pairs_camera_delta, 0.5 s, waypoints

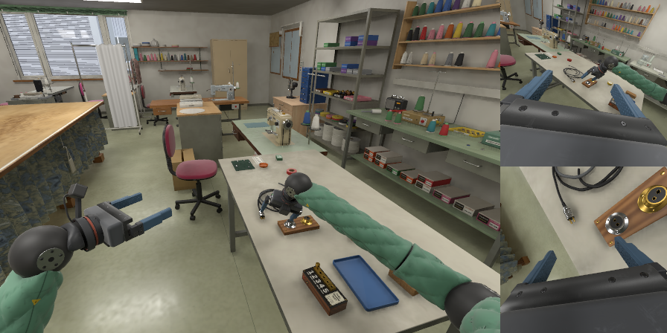R 107 183 970, -24 58 78, 95 31 6, 110. L -236 92 590, 60 -27 76, 80 22 -55, 110. Camera 673, 0 -91 -42

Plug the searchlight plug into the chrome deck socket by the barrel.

R: position x=+39 y=+7 z=+40 rotation rx=+0.4 ry=+11.4 rz=-3.7 | L: position x=+0 y=+0 z=+0 rotation rx=+0.1 ry=+0.0 rz=+0.0
